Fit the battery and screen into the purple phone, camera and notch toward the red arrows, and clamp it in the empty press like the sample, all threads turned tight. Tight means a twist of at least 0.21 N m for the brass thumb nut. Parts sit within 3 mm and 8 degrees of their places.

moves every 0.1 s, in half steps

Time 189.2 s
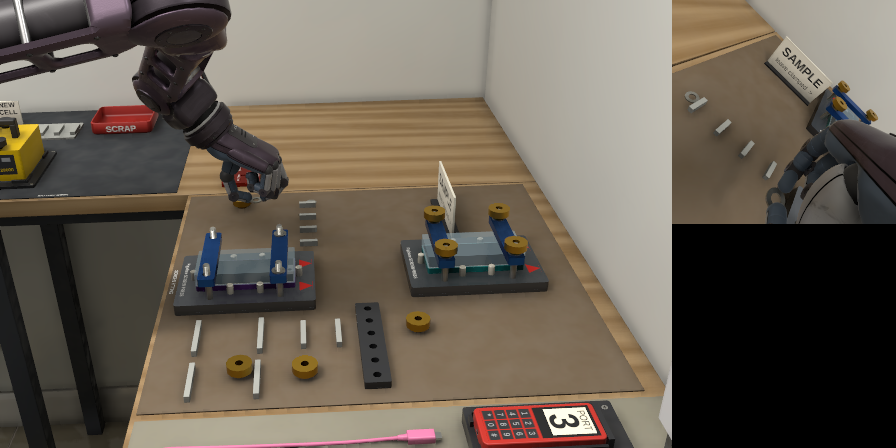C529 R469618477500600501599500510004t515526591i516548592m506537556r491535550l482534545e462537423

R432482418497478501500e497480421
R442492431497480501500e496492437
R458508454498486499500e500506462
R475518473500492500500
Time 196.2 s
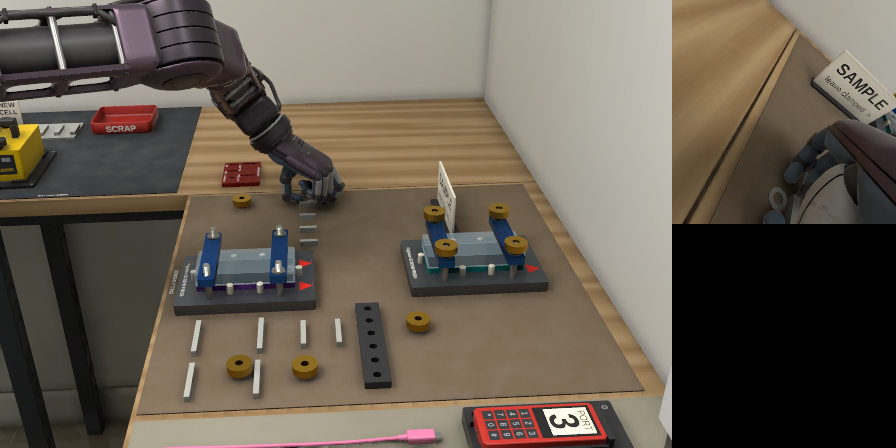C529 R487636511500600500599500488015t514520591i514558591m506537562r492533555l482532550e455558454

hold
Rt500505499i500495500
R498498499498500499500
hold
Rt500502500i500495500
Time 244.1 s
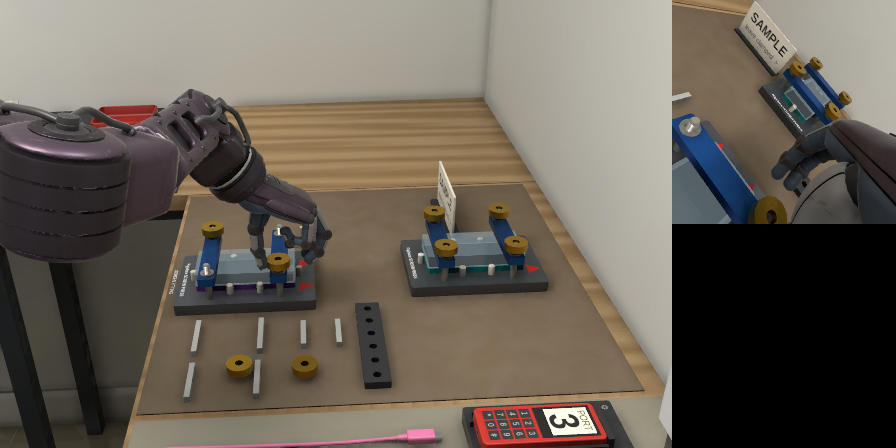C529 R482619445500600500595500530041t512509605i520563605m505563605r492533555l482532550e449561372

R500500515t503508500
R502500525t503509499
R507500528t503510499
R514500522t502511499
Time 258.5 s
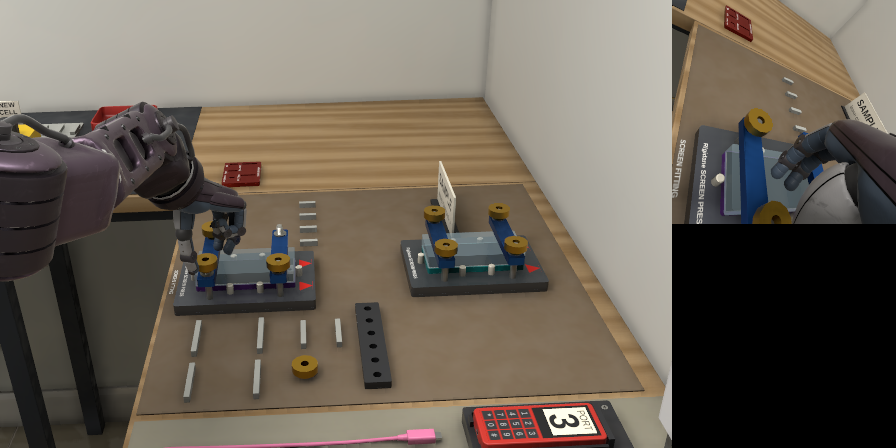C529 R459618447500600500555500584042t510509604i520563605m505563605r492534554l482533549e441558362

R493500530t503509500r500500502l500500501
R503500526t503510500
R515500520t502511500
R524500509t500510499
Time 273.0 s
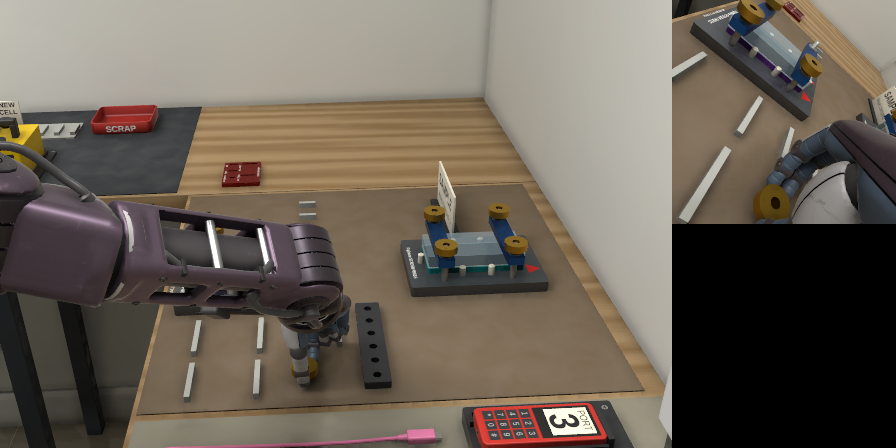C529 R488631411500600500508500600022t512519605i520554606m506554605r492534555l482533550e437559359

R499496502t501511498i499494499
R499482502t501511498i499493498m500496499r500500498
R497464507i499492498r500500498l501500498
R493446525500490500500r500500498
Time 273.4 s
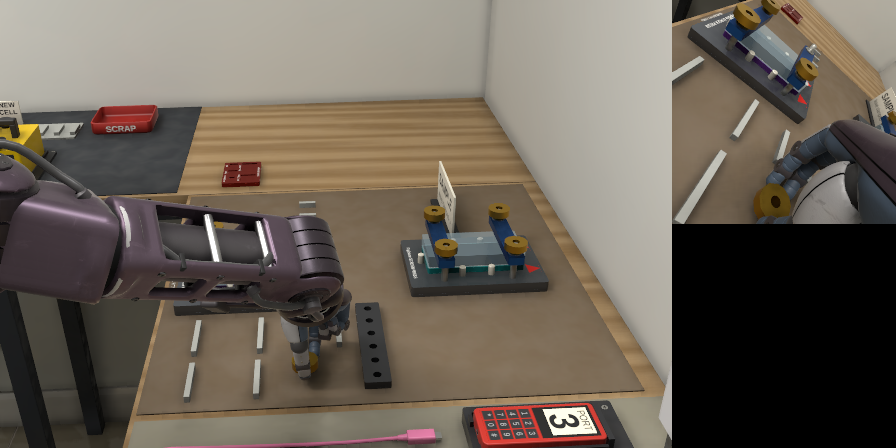C529 R488628412500600500508500600020t512521605i521554606m505554605r492534553l483533548e437558358

R488436550500478500500r500500498l500500498
R485438575500468500500t502512497r500500498l500500498
R484444592500460500500r500500498
R482454600500456500500t502514496i498491497m500496498r500500498l500500498
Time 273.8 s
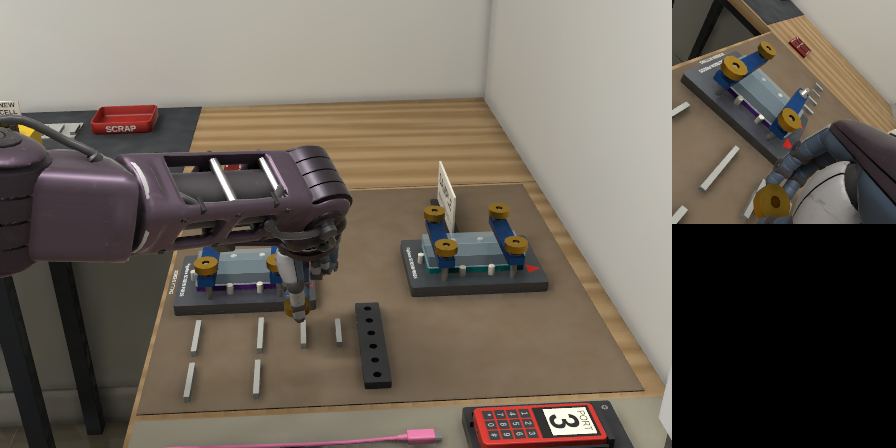C529 R486619421500600500493500600020t512521605i521554606m505554605r492534551l482533545e441556362

R481462602500456500500m500495498r500500498
R479470601500456500500r500501498l500501499e554488565
R479474601500456500500l500501499e553488576
R479480601500456500500e551492579
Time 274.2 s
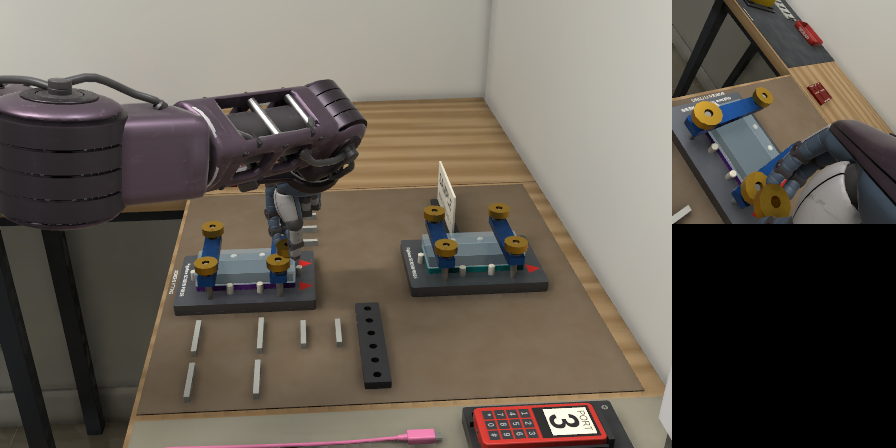C529 R483612440500600500464500593020t511521604i520553606m505553605r492535548l482534544e451554375

R480490599500458500500e546498586
R479500596502458501500
R483510589502462501500t503513497r499501499l500501499
R486524564500472500500
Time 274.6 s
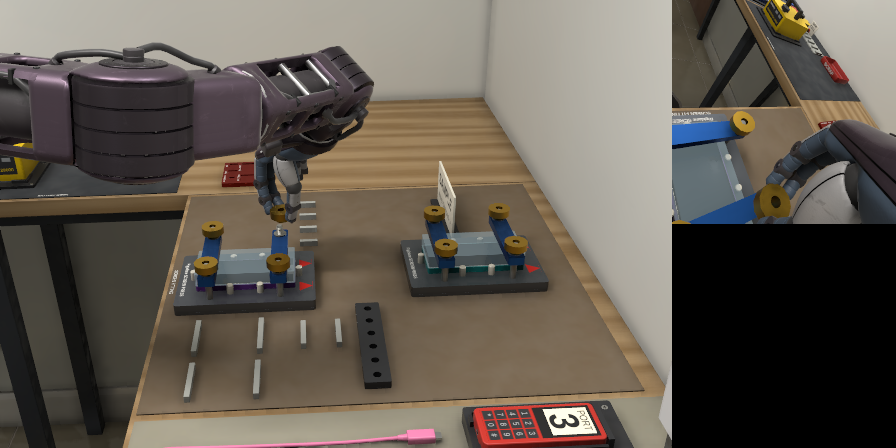C529 R480611461500600500437500578020t512521604i520553606m505553605r492535548l482534543e460555392

R491532538501484498500
R495524515501494498500
hold
hold
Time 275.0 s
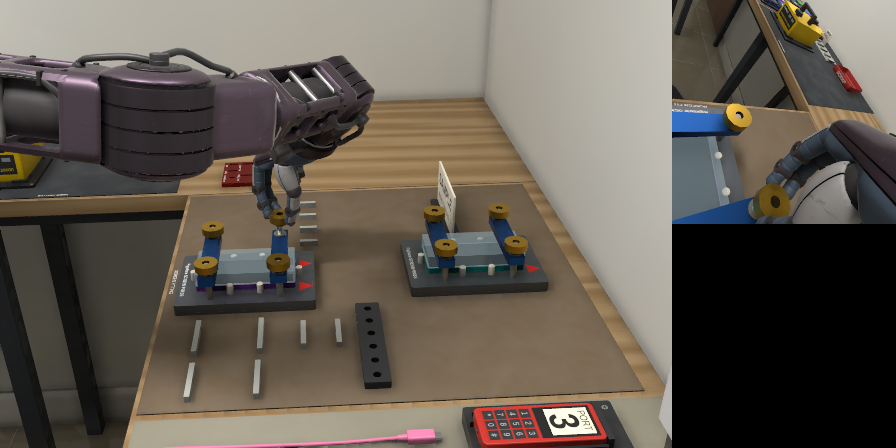C529 R479615466500600500432500573020t512521605i520554606m505553605r491536547l482535542e461558397

hold
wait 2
R496498498
hold
hold
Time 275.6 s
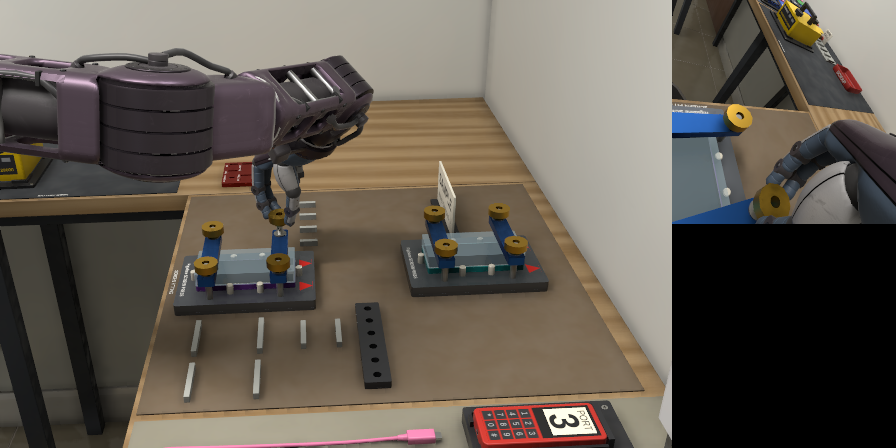C529 R479615466500600500432500573020t512521605i520554606m505553605r491536547l482535542e461558397

hold
R496500503
R496502503
R496504505
hold
R497502505
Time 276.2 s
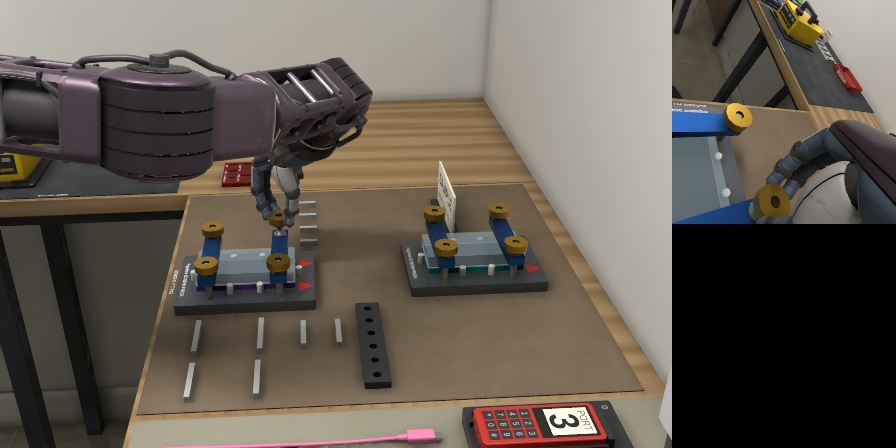C529 R478616466500600500432500573020t512521605i520554606m505553605r491536547l482535542e461558397

R497504505
R496504503
hold
R498504499
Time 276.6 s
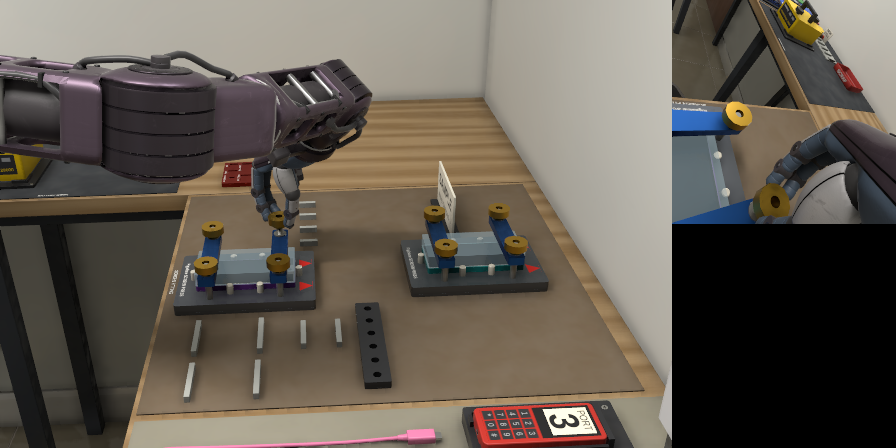C529 R478616467500600500432500573020t512521605i520553606m505553605r491536547l482535542e461558398

R497506501t501514496m500497499
R497506501
R497504501
R497502501
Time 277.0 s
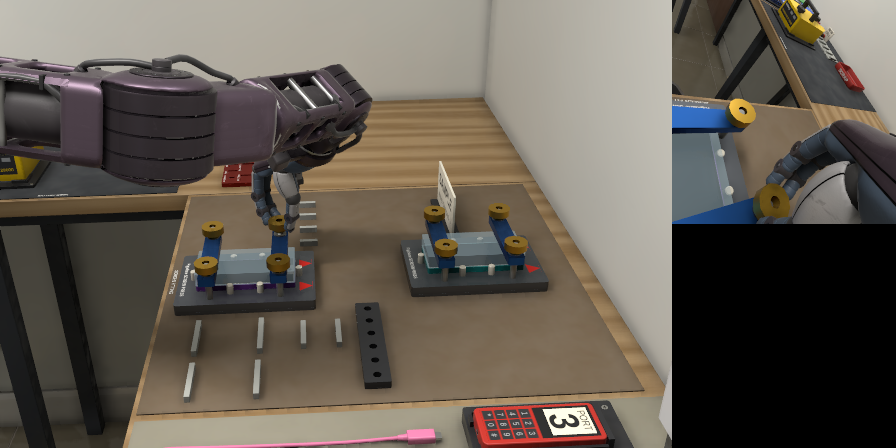C529 R478618466500600500432500573020t512521604i520553606m505553605r491536547l482535542e461559398

hold
hold
R499500502498546499500e490486464
R499500502498590499500
R500500500500610500500
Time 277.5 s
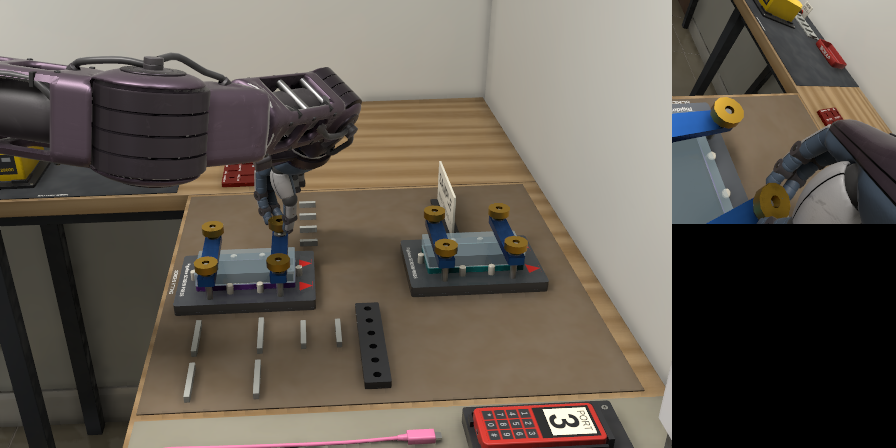C529 R478618467500600499445501584020t511521604i521553606m505553605r491536547l482535542e460557392

R500500500500600500500
R501500503500592500500e489440477
R499500502500584500500e493446488
R497500501502578501500e492484483
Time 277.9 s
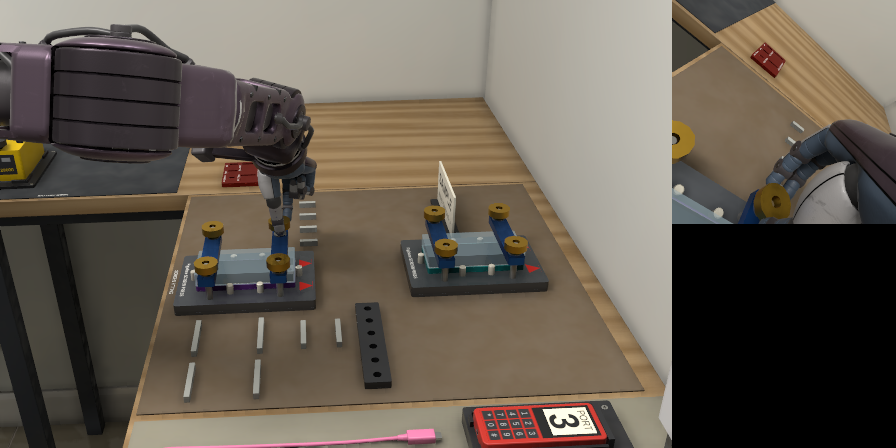C529 R479618466500600499514501599019t510521604i521553606m505553605r491536547l482535542e457548386

R499502502502576501500t504513497m500496499e494532484
R499502502500590500500
R502500501498608499500t505512498i498493498m500496499
R502500501501590498500t502505499i499497499m500498499e506546516
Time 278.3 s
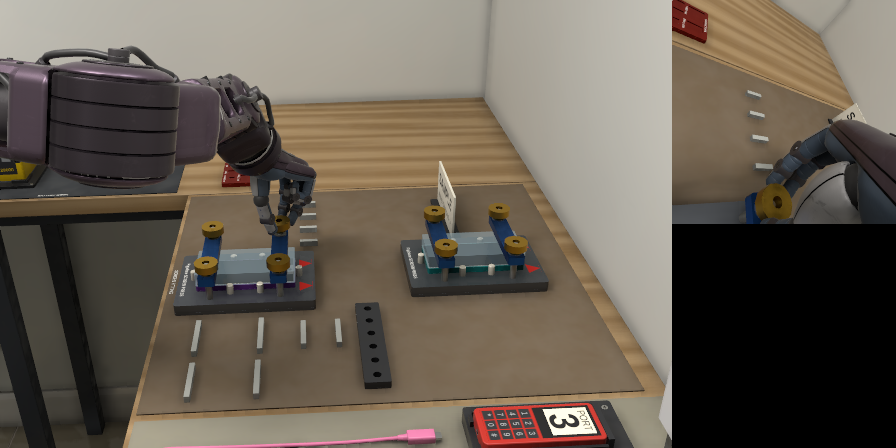C529 R479618466499600499558501582019t509521604i520553606m505554605r491536547l482535542e457554385

R501500503t500499500i500501500m500501500
R500500500501514498500t500498500i500503500m500503500
Rt500496500i500505500m500505500
R499500502t502493500i500510500m500508500r500500502l500499503
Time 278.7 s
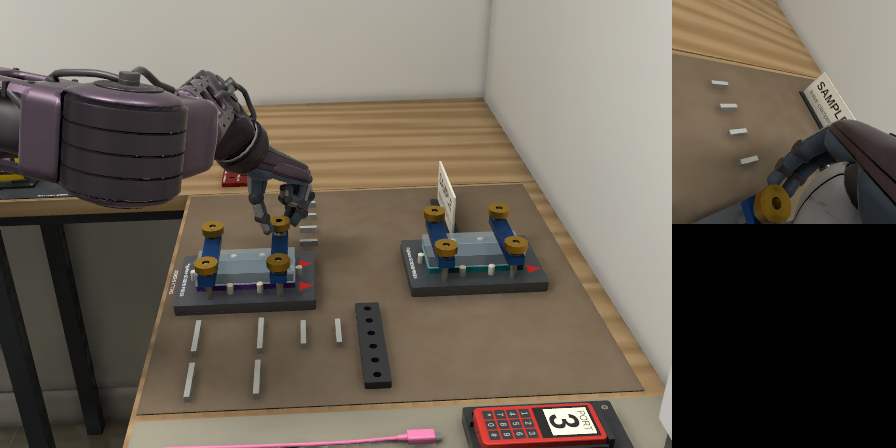C529 R479618466500600500580499561025t509518604i520556606m505556605r491536547l482535542e457558386

Rt503495500i500508500m500507500r500499503
Rt503499500r500499506l501498505
Ri500501500l500500503
R506498507499500502500l500500503
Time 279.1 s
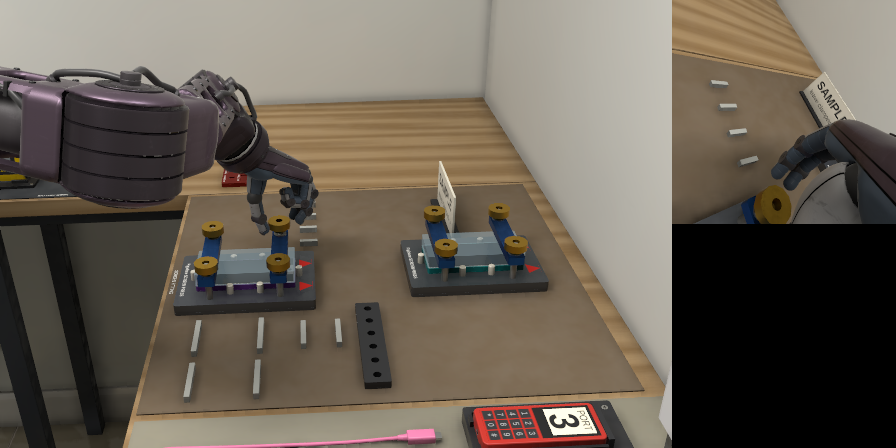C529 R479618467500600500580500560036t512514604i520563606m505563605r491535552l482533547e458558386

R513498515r500500502
R510498522
R499498526t501503500l501500501
R498500528t502508500r500500501
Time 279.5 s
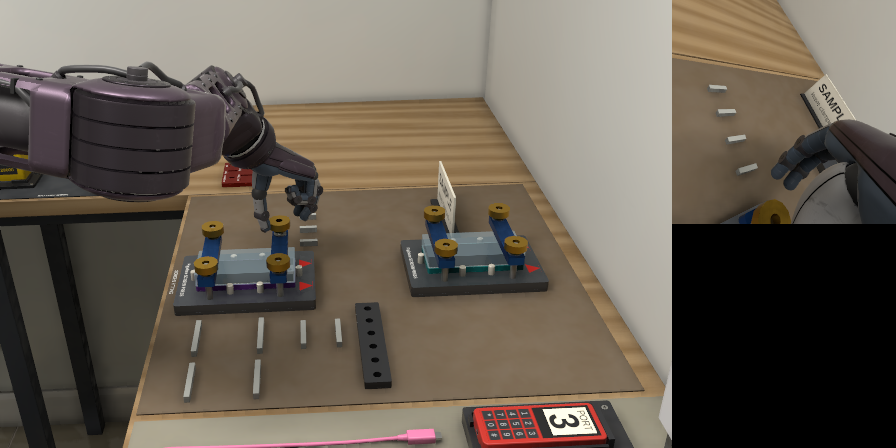C529 R480618469499600500580501561042t512509605i520563606m505563605r491535554l481534549e459558389

R503500528t502509500
R512500521t501510500
R519500511t500510499r500499501l500499501
R525500498t498508499
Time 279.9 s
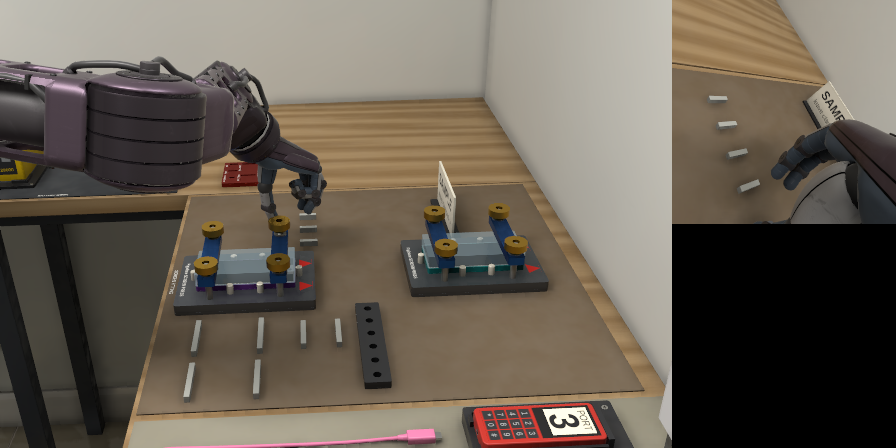C529 R482618474499600500580501560034t515517605i520563606m505563605r491534555l482533549e460558393

R523500489
R521498479t496503499
R514500474t494499500
R505500471t493495500
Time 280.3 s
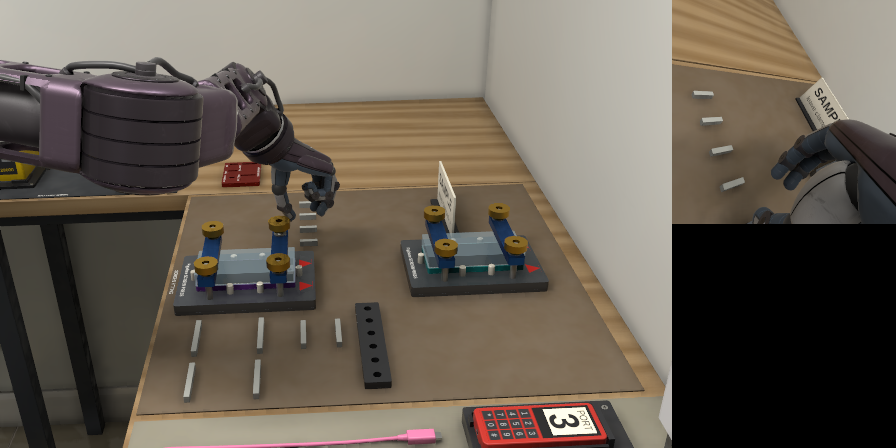C529 R486618471500600500580500560026t516525603i520563606m505563605r491534556l482533550e459558391

R495502473t493492501
R485502480t495490501
R476502489t497488502
R471502500t499487502
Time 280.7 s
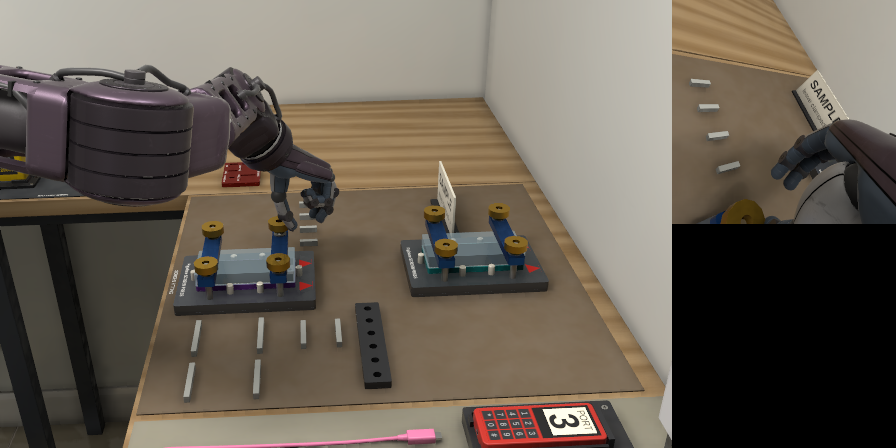C529 R485618467500600500580500560029t508522603i520563606m505563605r491534556l482533550e458558387

R469500510t502488501
R473502520t504491501e507496514
R478500527t508496501
R490500531t509501501
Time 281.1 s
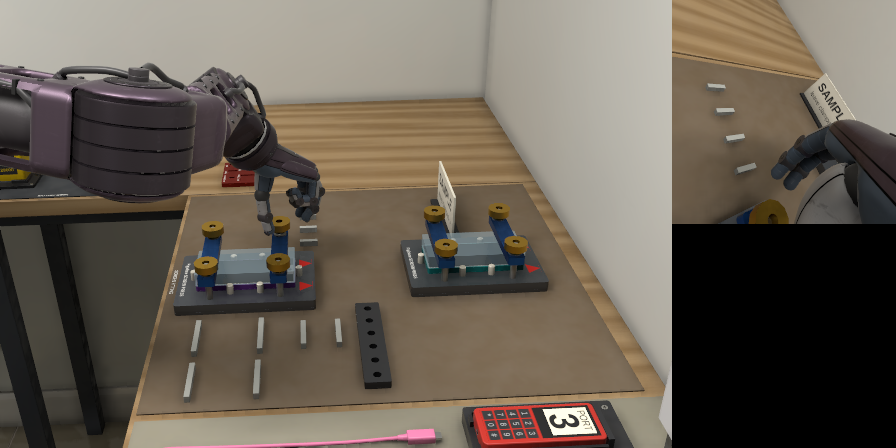C529 R481618469500600500580500561044t507507604i520563606m505563605r491534556l482533550e459558389

R501500527t509505500
R511500518t505507500
R518498508t503507500
R522498499t500506500
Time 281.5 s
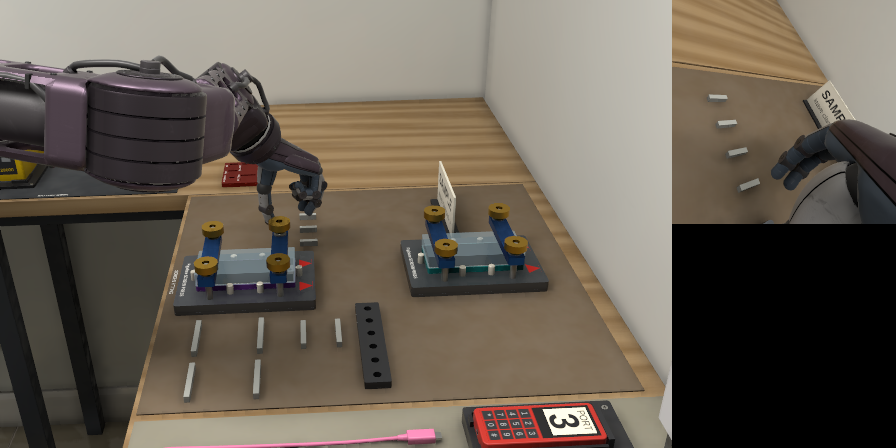C529 R482618473499600500580501560039t517511605i520563606m505563605r491534556l482533550e460558393

R522498490t498506499
R520500481t495506499
R517500473
R508500468t489502500
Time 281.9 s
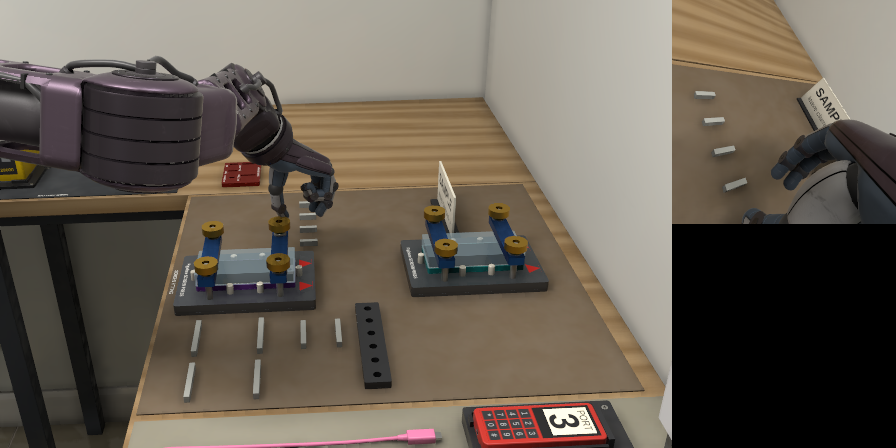C529 R486618471500600500580500560029t522522603i520563606m505563605r491534556l482533550e459558391

R496500470t488496501
R483502479t489491501
R475502488t492488502
R471502502t496487501
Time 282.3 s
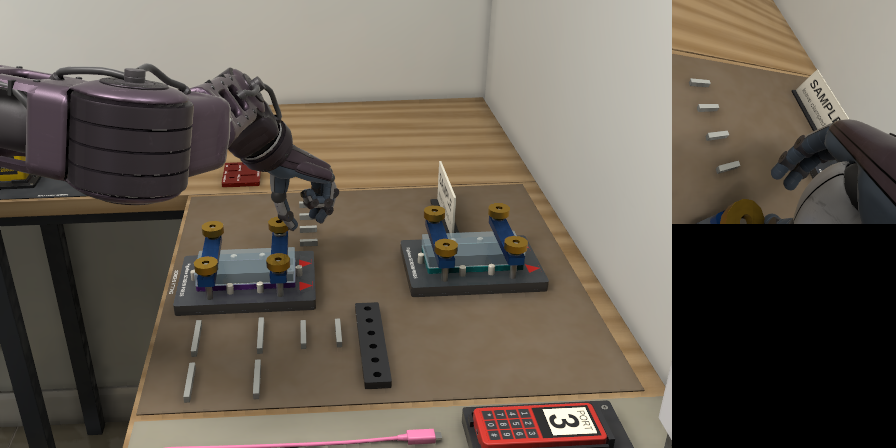C529 R485618467500600500580500560028t508523603i520563606m505563605r491534556l482533550e458558387

R471502511t500488501
R476502513t503490501
Rt507494501
Rt509498501
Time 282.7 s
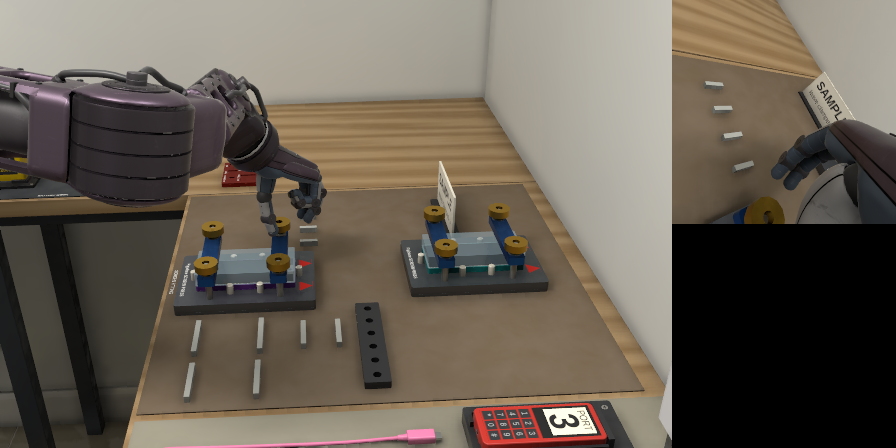C529 R481618468500600500580500560042t505509604i520563606m505563605r491534556l482533550e458558388

Rt510502501
Rt507505501
Rt505506500
Rt503507500
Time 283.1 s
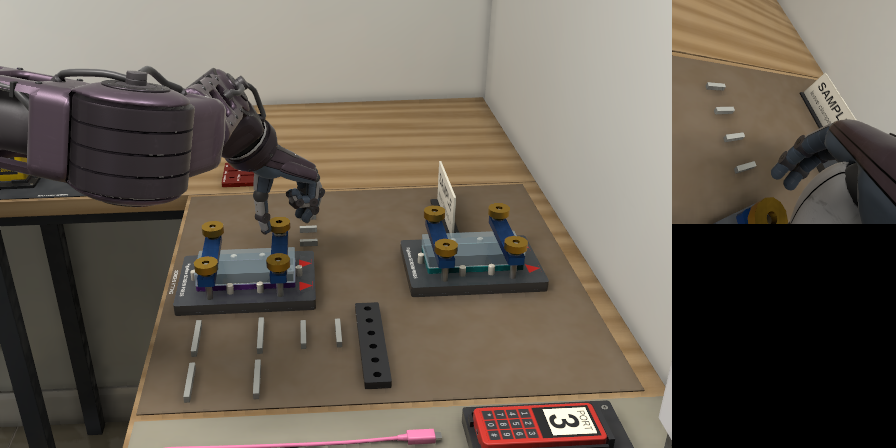C529 R481618468500600500580500561042t514509605i520563606m505563605r491534556l482533550e458558388

Rt502508500
Rt502509500
R496498509t502510499
R493498519t502511499
R494500526t501512499
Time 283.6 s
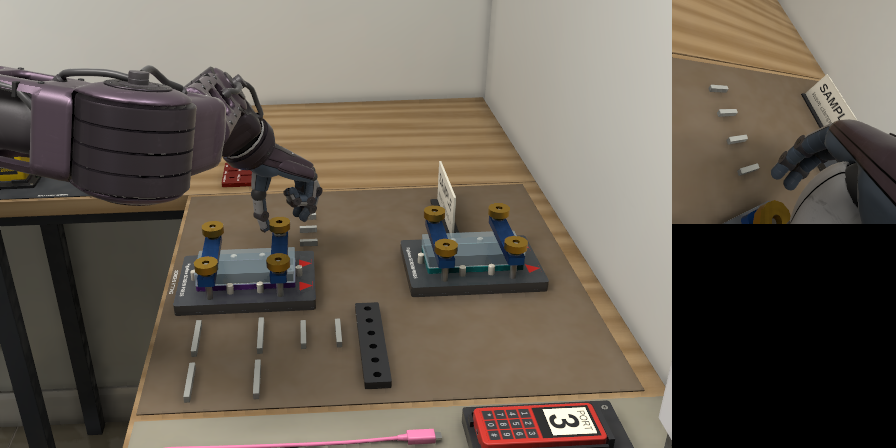C529 R480618470499600500580501561039t514511605i520563606m505563605r491534556l482533550e459559389

R503500528t501512499
R512500521
R518500513t499509498
R522500501t497504499
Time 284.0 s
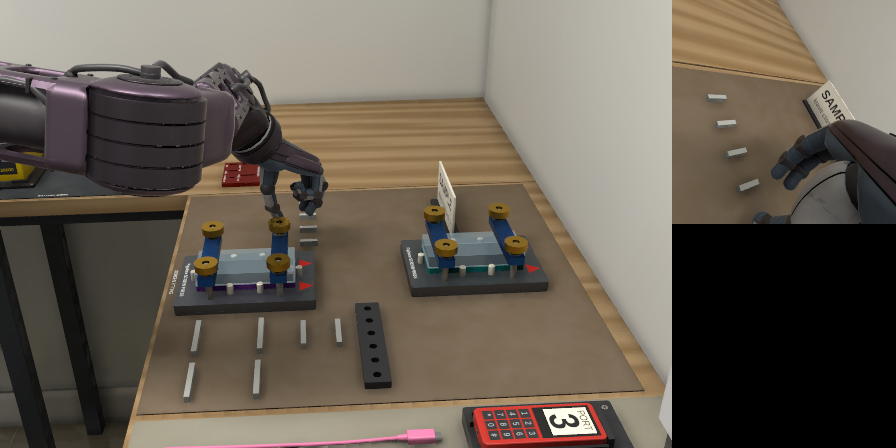C529 R482618473499600500580501561028t516522604i520563606m505563605r491534556l482533550e460559393

R522500490t497501499e498492490
R520498481t496498500e495490482
R514500475t496496501
R506500474t495493501
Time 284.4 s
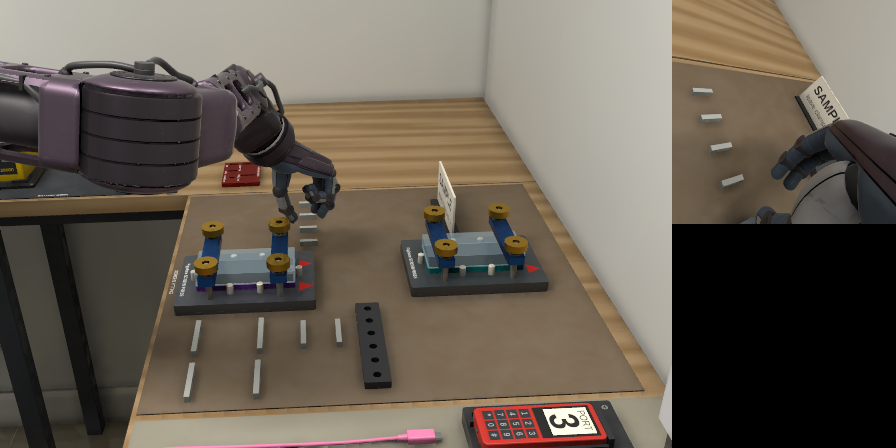C529 R486618470500600500580500560025t515526603i520563606m505563605r491534556l482533550e459558391

R497502474t494490502
R485502480t495488502
R477502487t497486502
R472502498t500487501
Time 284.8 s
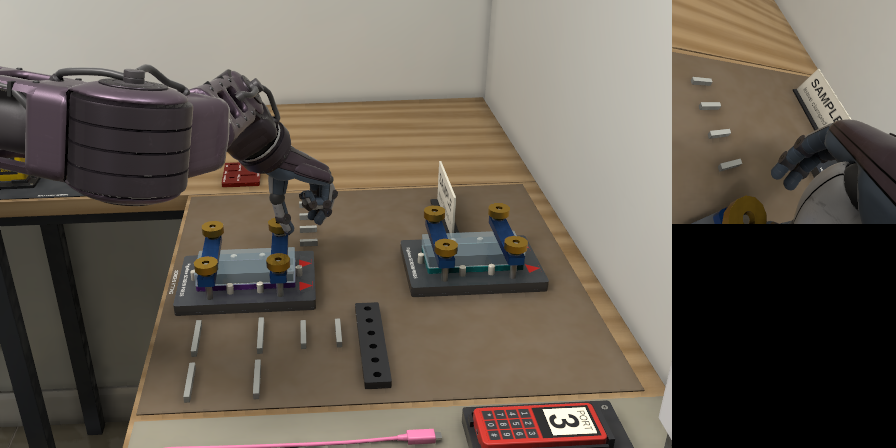C529 R485618467500600500580500560031t508520604i520563606m505563605r491534556l482533550e458558387

R469500510t503489501
R471500520t505492500
R478500527t506496500
R488500530t506501500
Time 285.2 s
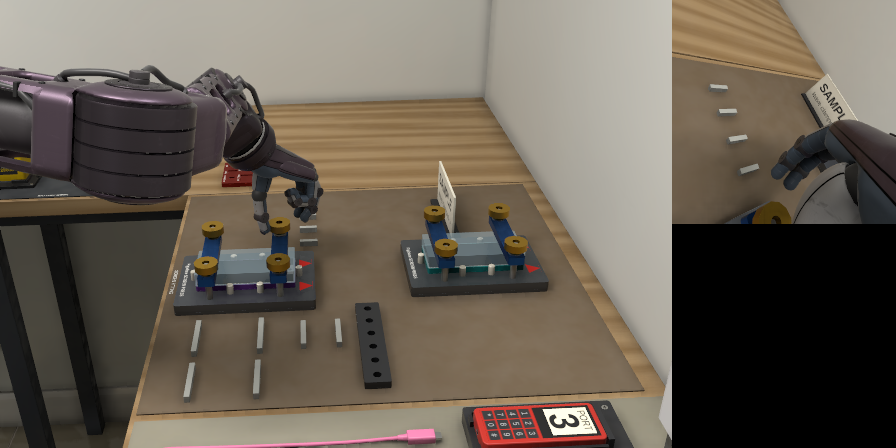C529 R480619470500600500580500561044t511507604i520563606m505563605r491534556l482533550e459559389

R499498526t504504500
R509498519t503506500
R516498512t502507500
R522500501t500507500
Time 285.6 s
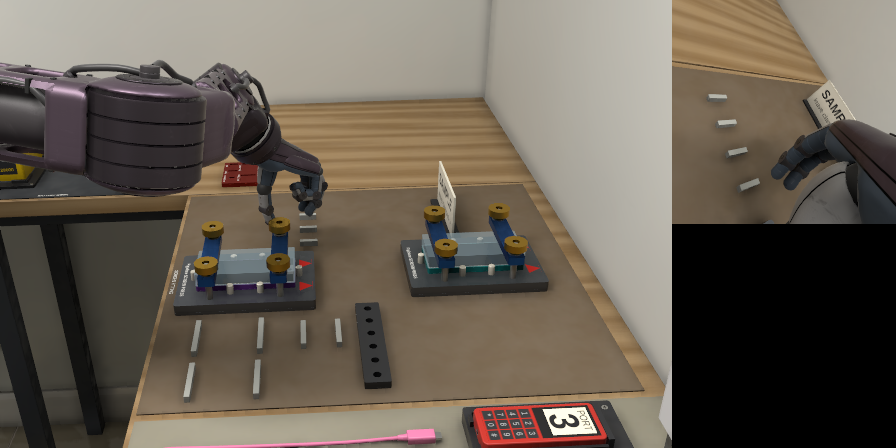C529 R482619473499600500580501560039t517511605i520563606m505563605r491534556l482533550e460559393

R524500491t498506500
R522500482t496506500
R519500474t493506500e493492481
R510502469t488504500
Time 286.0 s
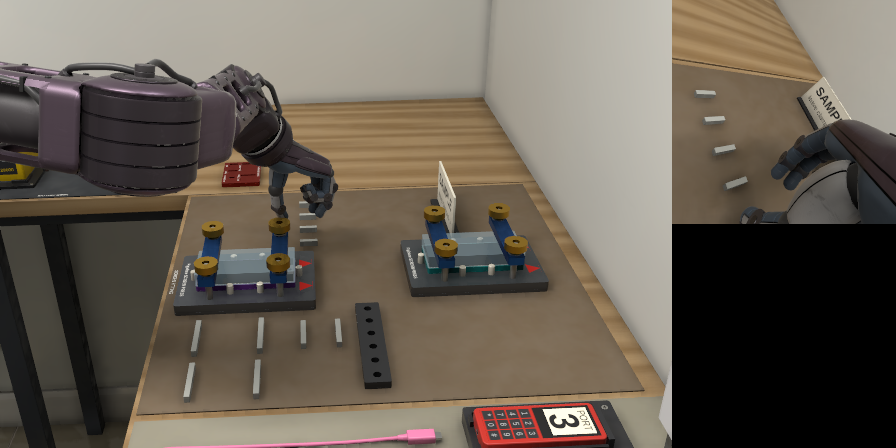C529 R486618471500600500580500560028t523522604i520563606m505563605r491534556l482533550e459558391

R502502468t486499500
R488504474t487492501
R477502483t489488501
R470502497t494487501
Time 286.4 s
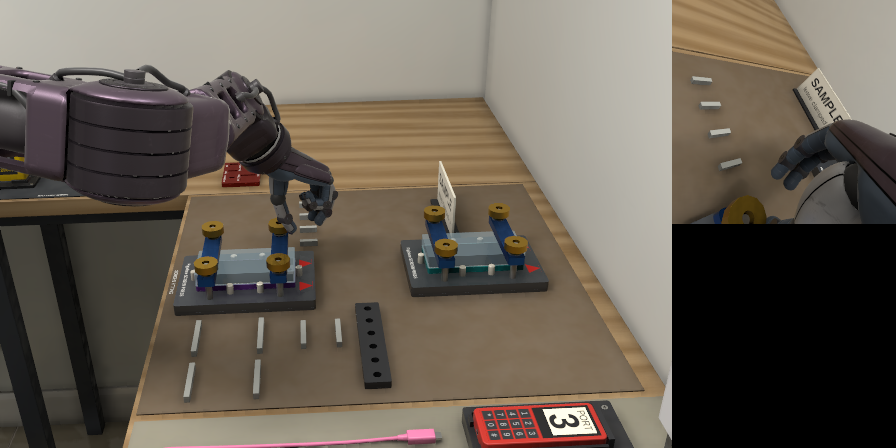C529 R484619466500600500580500560030t506521604i520563606m505563605r491534556l482533550e458558387

R469500510t498488501
R475500519t502492501
R481500526t505495501
R488500530t508499501
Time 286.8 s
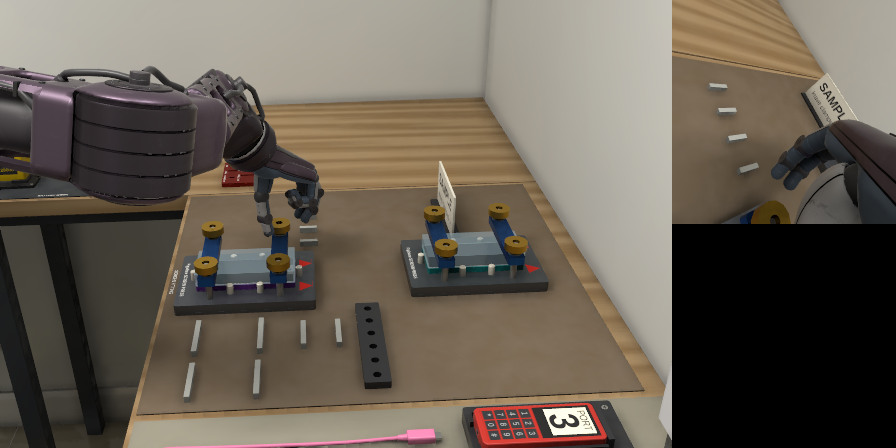C529 R480619470500600500580500561044t505507604i520563606m505563605r491534556l482533550e459559389

R498498528t507503500
R510498522t508507500
R518500513t506510500
R523500502t504511500
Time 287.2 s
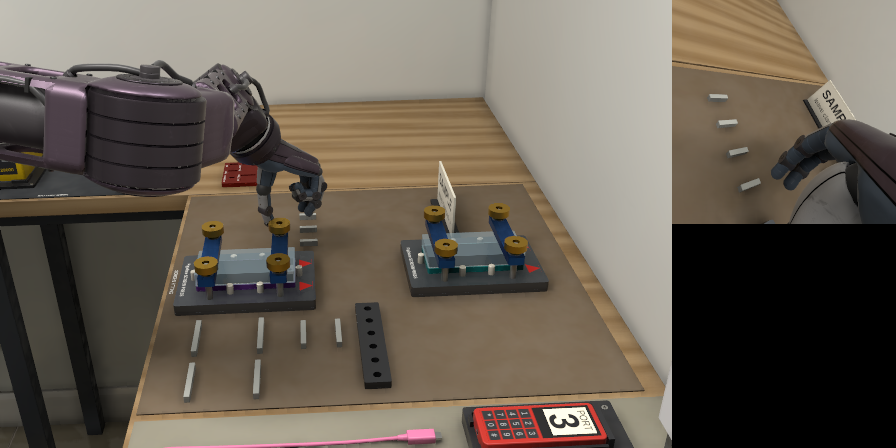C529 R482619473500600500580500561040t516510605i520563606m505563605r491534556l482533550e460559393

R524500491t500510499
R522500482t497509499
R519500474t494507499
R512500470t490504500
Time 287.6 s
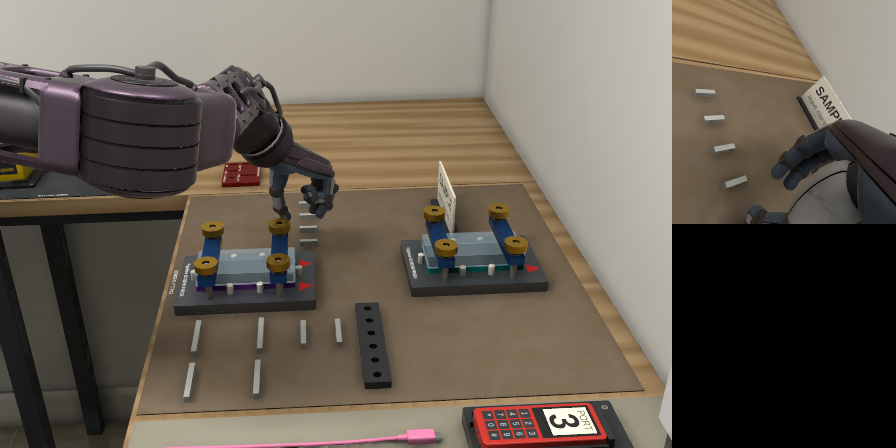C529 R486618471500600500580500560026t521524603i520563606m505563605r491534556l482533550e459559391

R501502470t490497501
R487504476t489492501e492494479
R476504485t491489502
R470502497t494486502
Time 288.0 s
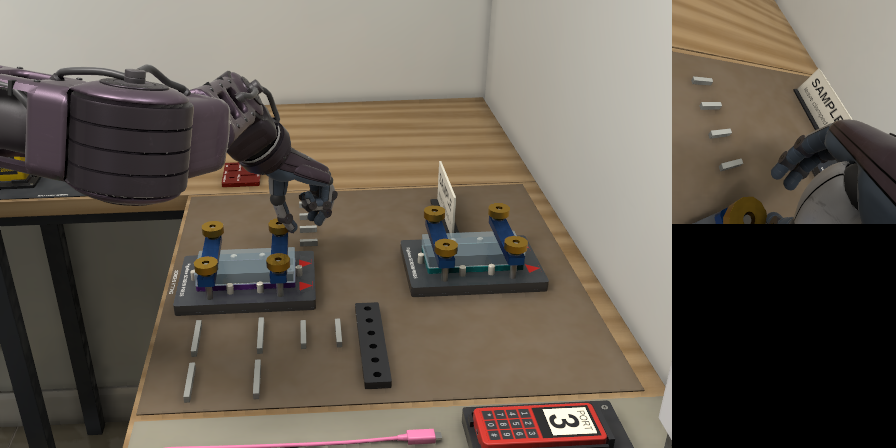C529 R485619467500600500580500560025t509526602i520563606m505563605r491534556l482533550e458558387

R470500508t499486502
R474500512t503487501
R484500510t506492501
Rt508496501
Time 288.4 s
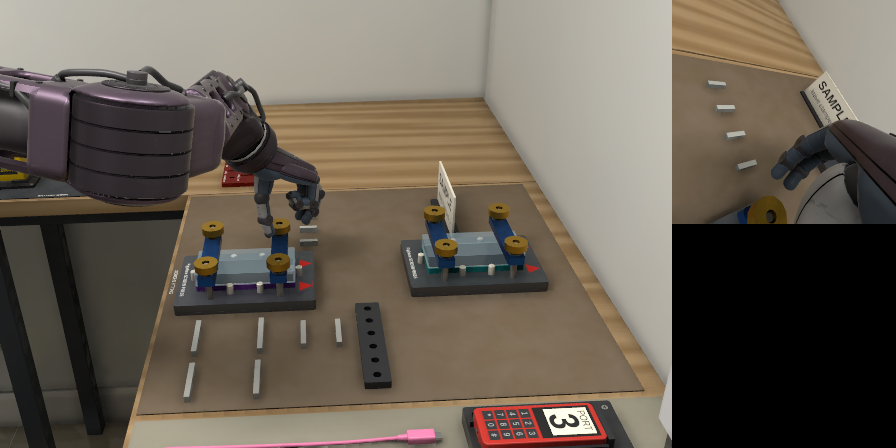C529 R481619468500600500580500561042t508509604i520563606m505563605r491534556l482533550e458558388

Rt507501501
Rt506503500
Rt504505500
Rt503506500
Rt503507500
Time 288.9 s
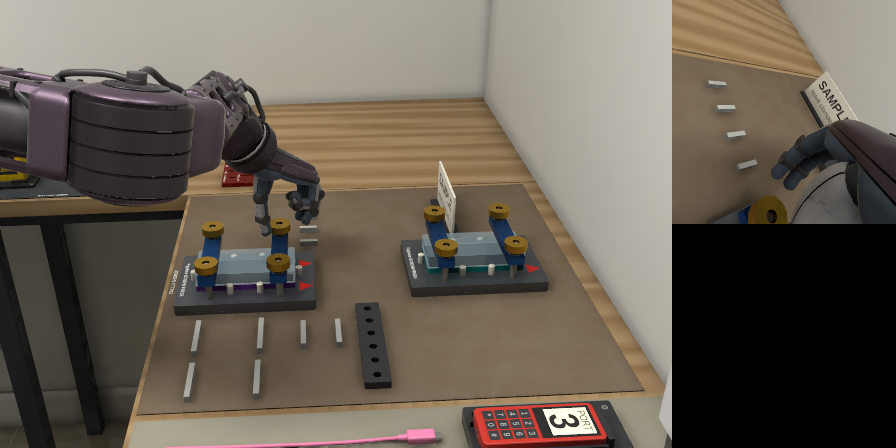C529 R481619468500600500580500561041t513509605i520563606m505563605r491534556l482533550e458558388

R496498509t502508500
R492500518t502508499
R494500526t502509499
R500500529t502510499
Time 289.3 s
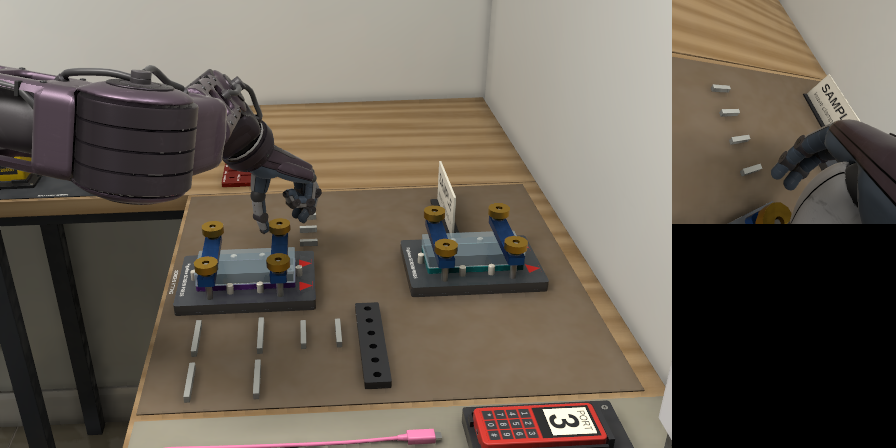C529 R480619470500600500579500561039t514511605i520563606m505563605r491534556l482533550e459559390

R511498523t501510499
R518500513
R523500502t498505499
R522500490
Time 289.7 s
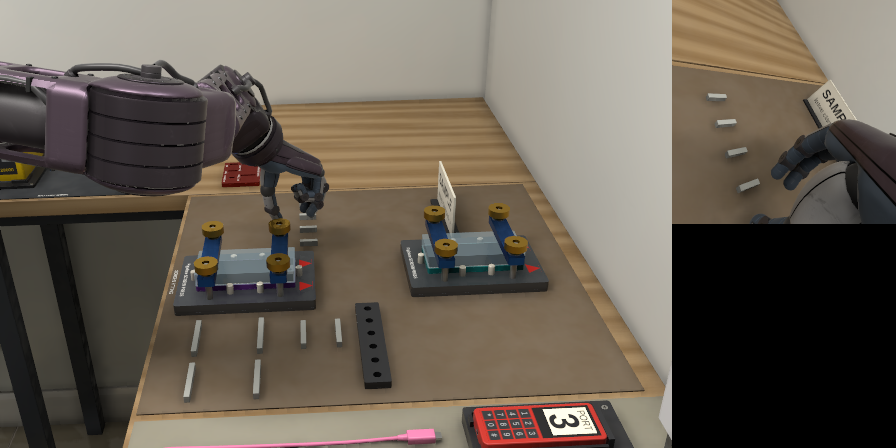C529 R482619473499600500580500561031t517519604i520563606m505563605r491534556l482533550e460559393

R527498495t495500500
R530498507t495497501
R528498497t494495501
R518498471t498495501
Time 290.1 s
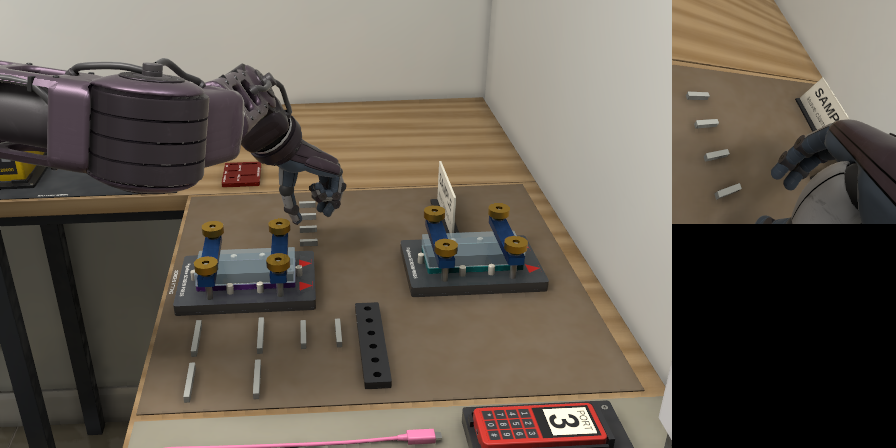C529 R488619473499600500580501561031t512520604i520563606m505563605r491534556l482533550e460559393

R495498449t500496500e483492452
R467498447t501497500e480492449
R447498471
R438498500
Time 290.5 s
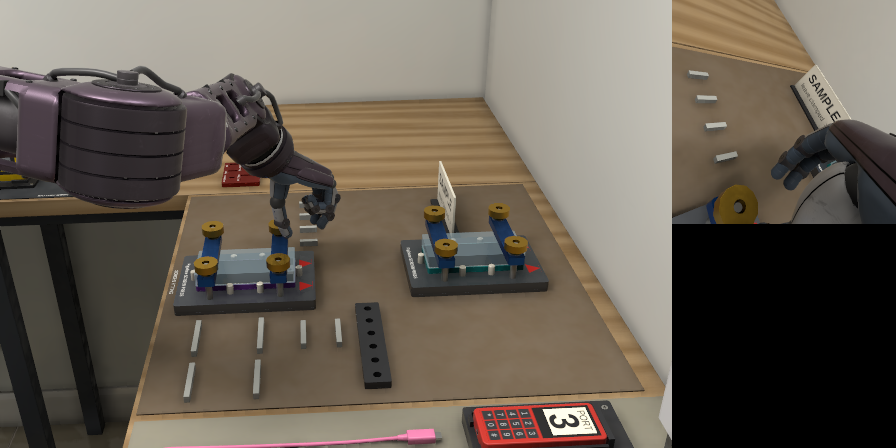C529 R484619464500600500580500560035t512516604i520563606m505563605r491534556l482533550e457558385

R449498516
hold
R491500505
hold
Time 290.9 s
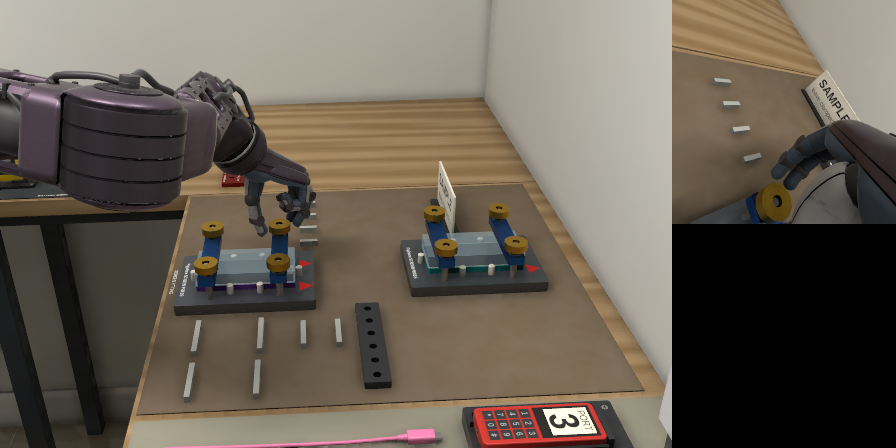C529 R478619466500600500580500560035t512516604i520563606m505563605r491534556l482533550e457558386

hold
hold
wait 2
R498500504
hold
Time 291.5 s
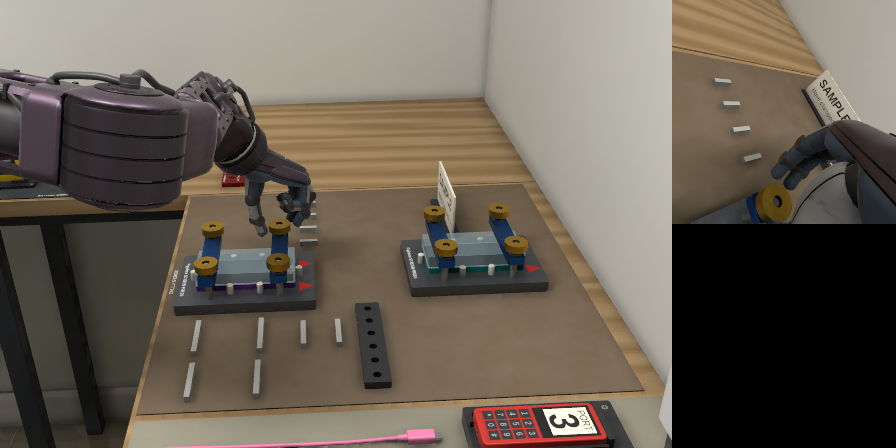C529 R478619466500600500580500560035t512516604i520563606m505563605r491534556l482533550e457558386

hold
hold
R496500498500458500500
R496500498499416502500
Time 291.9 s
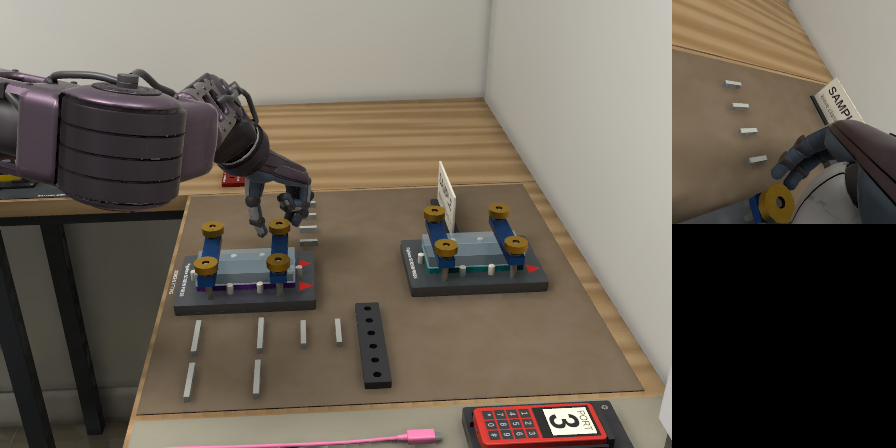C529 R478619466499600499575501566035t512516604i520563606m505563605r491534556l482533550e457558385

R499498497500400500500
R500496500503410499500
R502498501503418499500
R502498501501418498500
